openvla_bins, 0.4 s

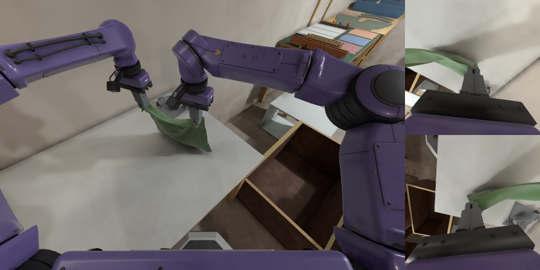R -21 -51 502, 0 62 78, -92 -30 24, 4. L -216 -113 551, 0 62 79, -92 -30 24, 4. Base. Head 0 52. Camera 1427, 0 -62 -78

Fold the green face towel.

120 123 102 128 110 106 3 110 140 88 127 111 105 3 128 128 128 128 128
